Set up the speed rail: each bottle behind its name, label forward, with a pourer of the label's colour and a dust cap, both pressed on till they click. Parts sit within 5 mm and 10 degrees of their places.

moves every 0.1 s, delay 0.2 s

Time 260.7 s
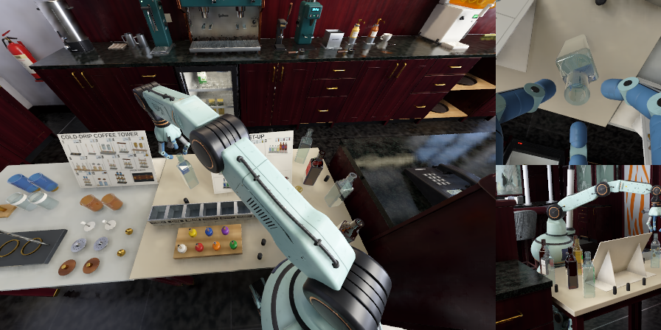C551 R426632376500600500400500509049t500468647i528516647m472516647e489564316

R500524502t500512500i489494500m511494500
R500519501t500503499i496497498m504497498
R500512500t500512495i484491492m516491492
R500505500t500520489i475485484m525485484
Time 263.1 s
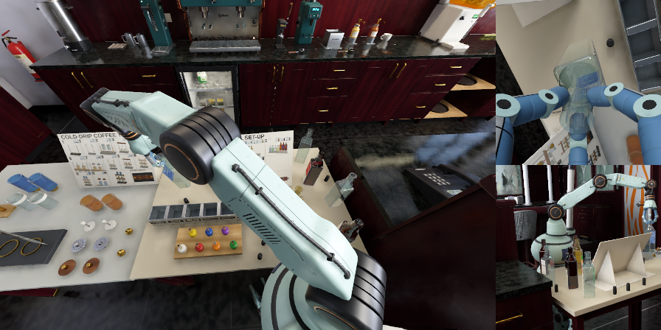C551 R420621355513597519434523429021t500481645i516509644m484509644e485549298

R493489477503471499500
R493489477502472500500i469484478m531482477
R493490477501471500500
R493493477500471500500
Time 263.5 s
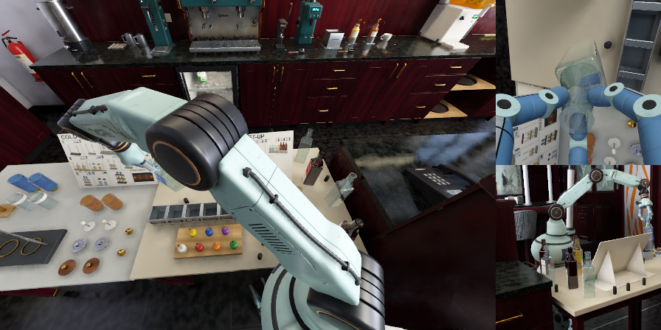C551 R417618346506595529471530409021t500481645i516509644m484509644e489539290

R493497478500471500500
R493500478500471500500
R493504478500471500500
R493506478500471501500
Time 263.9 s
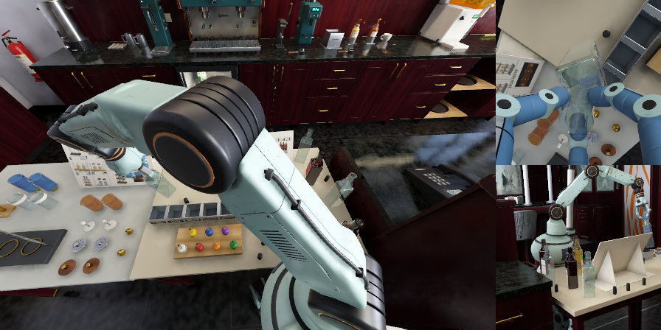C551 R413616336493595530512530405021t500481645i516509644m484509644e494531285

R494508480500474501500
R495508483500478501500
R497508487501483500500
R498507491501488500500
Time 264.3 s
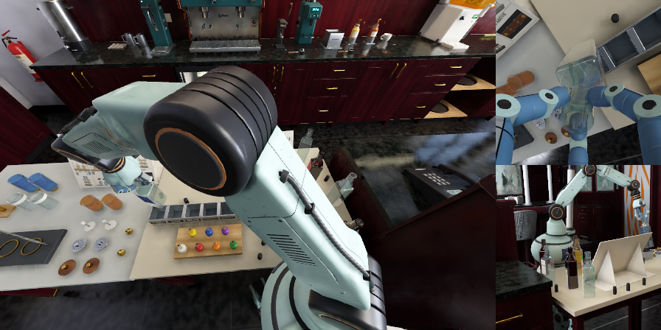C551 R410620327481595524550530419021t500481645i516509644m484509644e497528283

R499504495500493501500
R500502497500497501500
R500500499
hold
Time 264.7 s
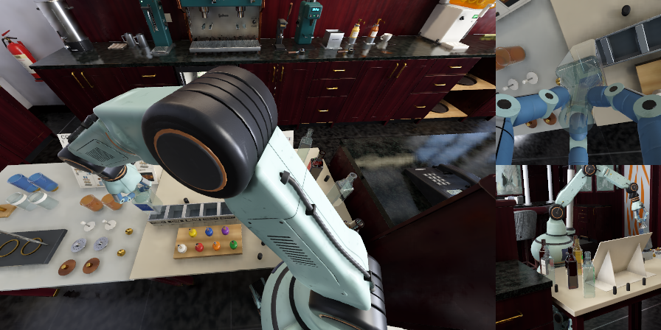C551 R408624322477595520565530430021t500481645i516509644m484509644e497528282

hold
hold
R501497499501499501500
hold
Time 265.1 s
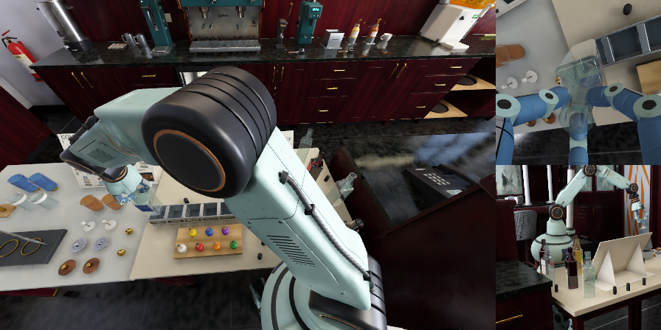C551 R408624322477595520565530431021t500481645i516509644m484509644e496529282

R501498499
R501500499
R502501499
R503501498i469485478
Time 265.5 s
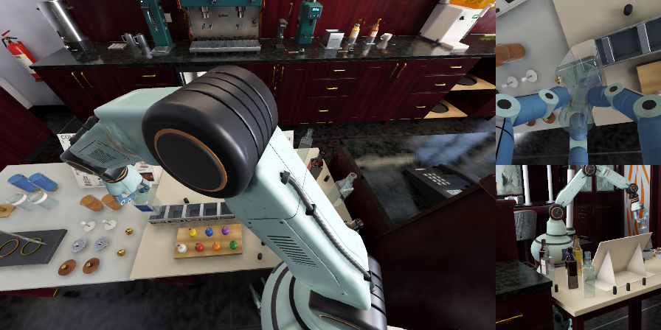C551 R408624322477595520566531431021t500481645i516509644m484509644e497528282

R506501494
R509502491
R511502490
R510502492
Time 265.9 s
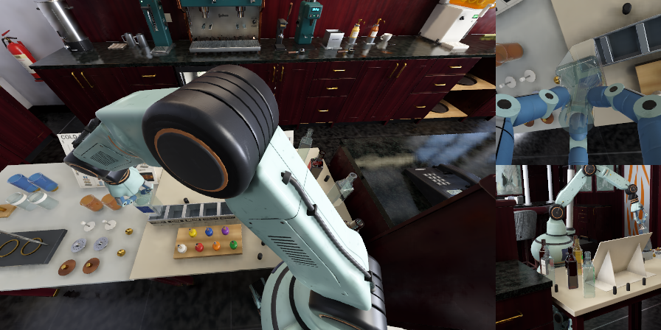C551 R409626321477595520566531431021t500482645i516509644m484509644e497528282

R503505498498500498500
R494509505495500495500
R486515513493500492500
R481519517491500489500
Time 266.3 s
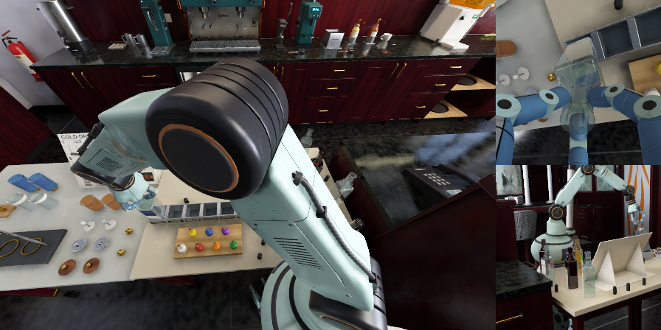C551 R412628318478596519566529431021t500482645i516510644m484509645e498527281

R480520517490501488500
R482519516490500489500
R487513511493500493500
R493507506496500496500m532482475
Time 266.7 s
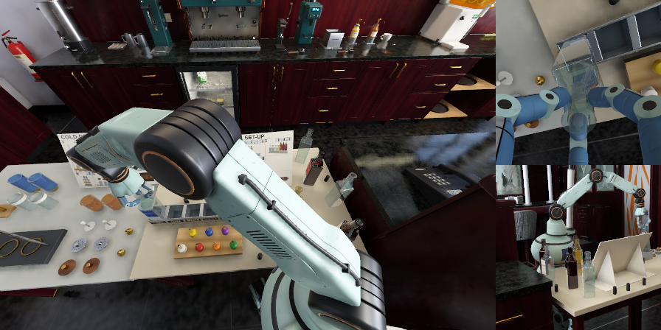C551 R406637324493600506569509428021t500482645i516510645m484510645e485543289

R497501503
hold
hold
R500501500t500519490i476487485m526486483
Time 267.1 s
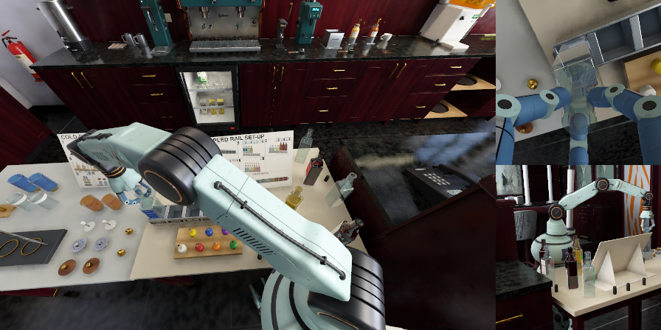C551 R402641327501600499569498428021t500482645i516510645m484510645e477556293

R500500500t500507497i491495496m509495496
R501499500t500499500i501500500m499500500
R500498500t500497500i502501500m497501500
R500493500t500497500i502502500m497501500
R500486499t500500499i499500499m500500499
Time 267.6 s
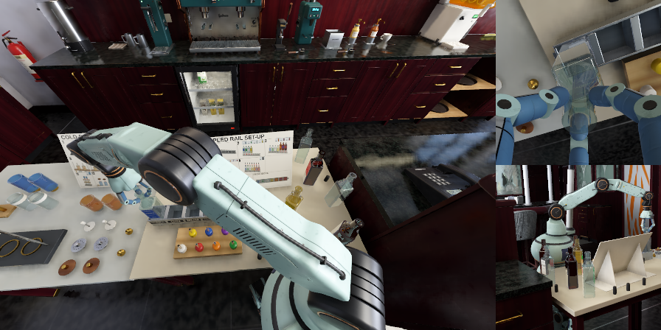C551 R402641327501600499569499428023t500481645i517510645m483511645e477555293

R500480500t500493500i505503499m494503500
R502478501499501499500t500491501i509505500m492504501
R513480507500505499500t500491502i510505501
R526483514500509500500t500494501i506503501m495503501
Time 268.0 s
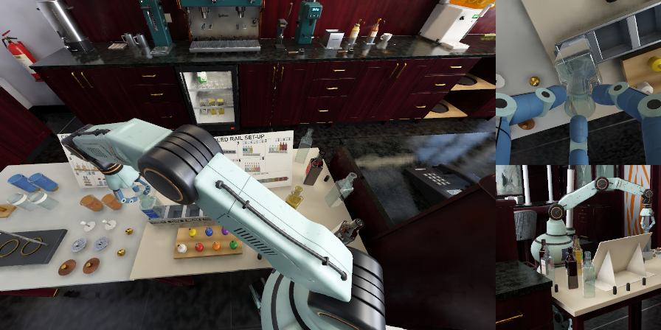C551 R402636327501600499569499428029t500478645i520512645m481511645e478554293

R539483520500513500500
R548484524500516500500
R553487526500518500500
R554489527500518499500
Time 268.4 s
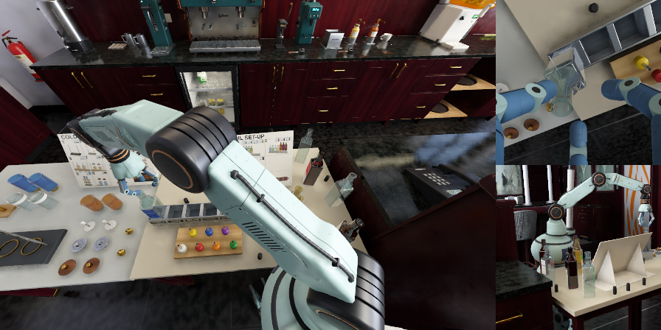C551 R412628333501600499560498420047t500468646i528517646m473515646e486544294

R553491527501518499500
R554493528501518499500
R554496528500518499500
R553498527500518499500m499500500
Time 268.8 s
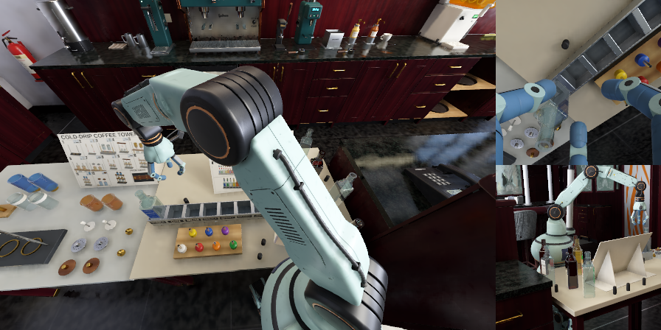C551 R435623345500600499536499407048t500468646i528517646m473516646e501532297

R553500527500518499500
R553501527500518499500
R553502528501518499500
R553502528501518499500
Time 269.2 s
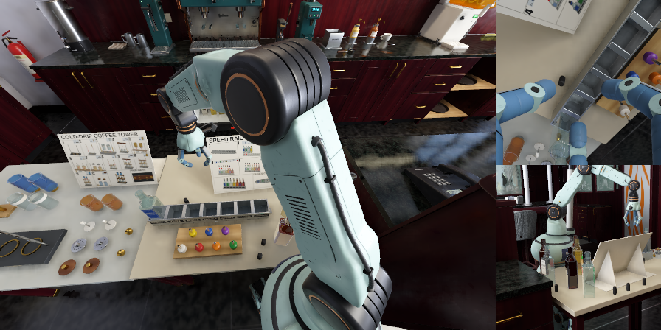C551 R458622357500600499509499400048t500468646i528517646m472516646e513526299

R554501528500518499500
R554500528500518499500
R553500528501518499500
R553499527501519500500
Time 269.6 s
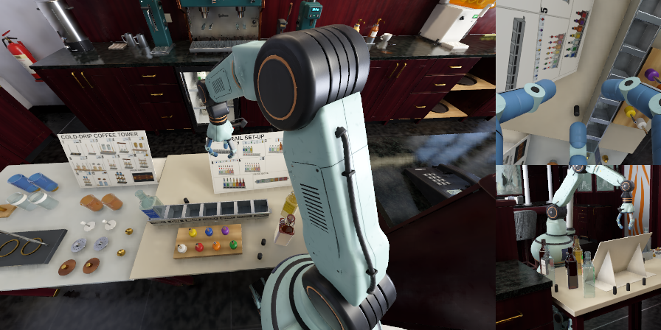C551 R482623369500600499482499402049t500468646i528517646m472516646e523524303

R554498527500519500500
R553498528500518499500
R553498528501518499500
R553497528501518499500
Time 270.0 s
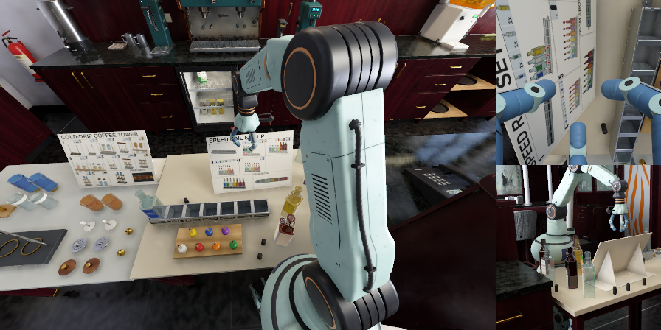C551 R502623380499600499458499409049t500468646i528517646m472516646e531524307

R554498527500518499500
R554499528500518499500
R553501528500518500500
R553503527501518500500
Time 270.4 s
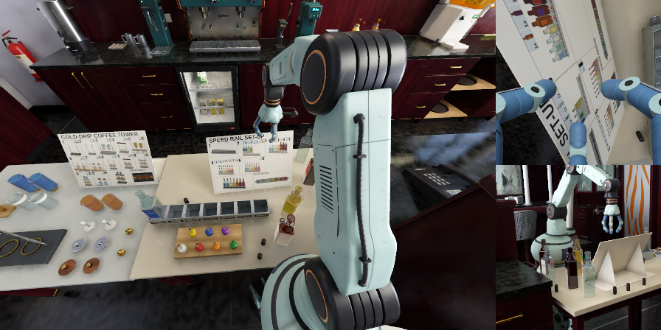C551 R528621394500600499433499426049t500468646i528517646m472516646e540528314

R554506527501518499500
R553507527501518499500
R553510527501518499500
R552511526500518499500
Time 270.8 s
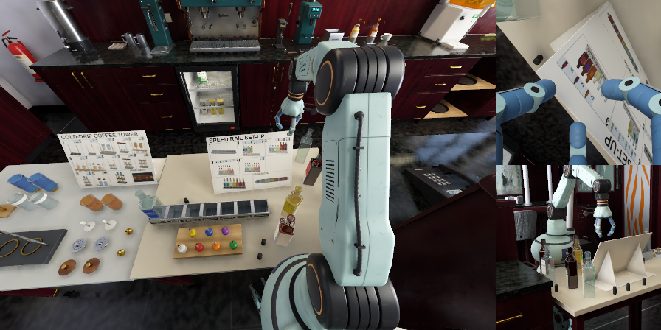C551 R552623406499600499415499447049t500468646i528517646m472516646e549535323

R549513524500517500500
R543515521501515500500
R530513514501510499500
R517510509501505499500
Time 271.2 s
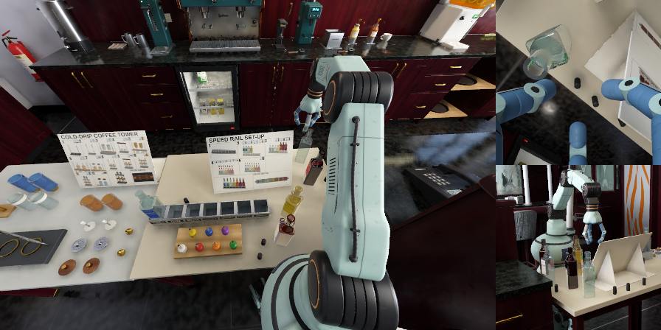C551 R574627417500600499404499472049t500468646i528517646m472516646e560549333

R506505504500502500500
R501503501500501500500
hold
hold
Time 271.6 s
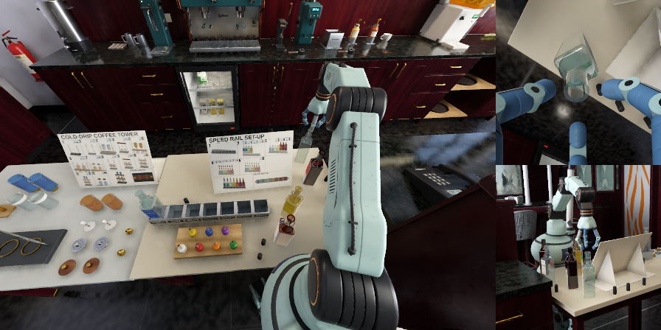C551 R583632421500600500402500482049t500468646i528517646m472516646e565557338

hold
hold
R500507500
R501515500t500505500i496497500m505498500
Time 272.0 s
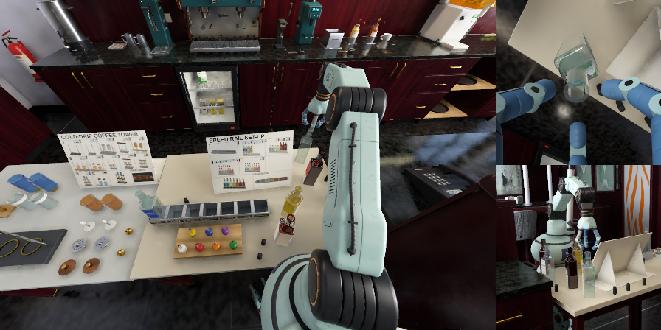C551 R583632421500600500402500482049t500468646i528517646m472516646e565557337

R501521500t500511500i491494500m510495500
R501523500t500511500
R500520500t500510500i491495500m509495500
R500513500t500504500i497498500m504498500
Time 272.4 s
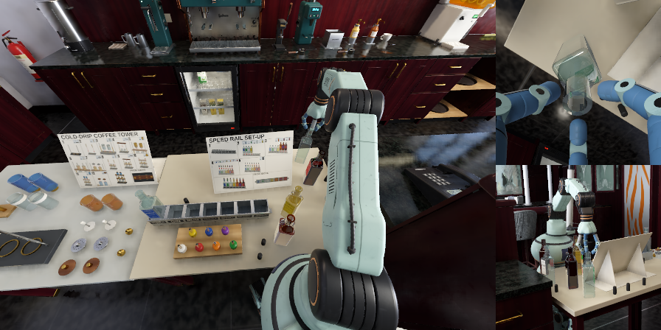C551 R583639421500600500402500482036t500475646i523513646m477513646e565559338

R500506500t500499500i497498500m503498500
Rt500505498i494497498m506496497
R499501500t500517492i482490490m519489489
Rt500527485i472484480m529484479
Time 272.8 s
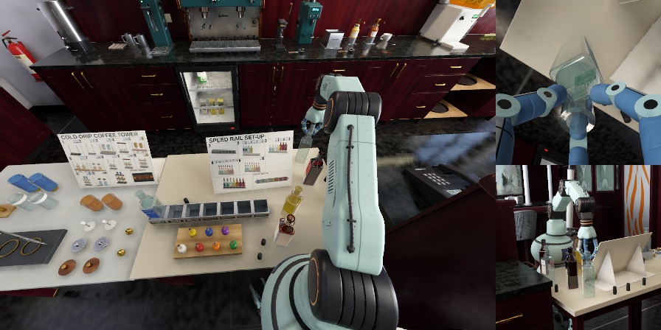C551 R583643422500600500402500482026t500479647i518510646m483510647e565560339

Rt500527485i471483479m530483478
R499497500i472484480m529482479
R500493500i472483479m529481478
R500484499
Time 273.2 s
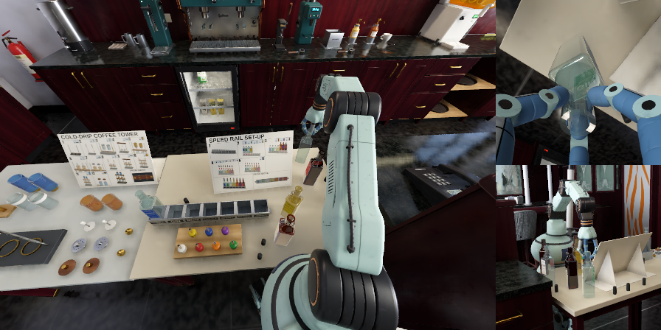C551 R583643422500600500402500482021t500481646i516509645m484510645e565560339

R500473497501498500500
R498462492501496499500
R497451486501494498500
R494445478501490497500t500525486i473483480m528481479
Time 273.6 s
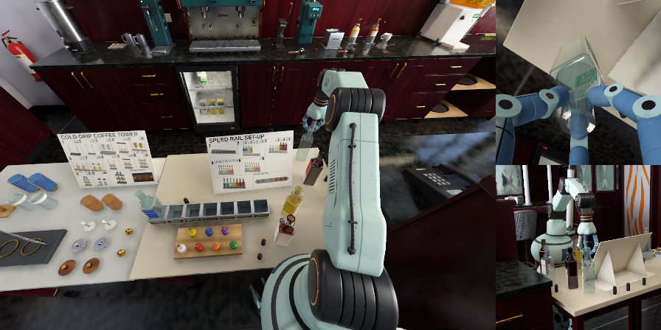C551 R583636420500600501402500480021t500482646i516509645m484510645e565558337

R492444471502487497500
R488447465503485496500
R484451461503483496500
R478458459503481496500
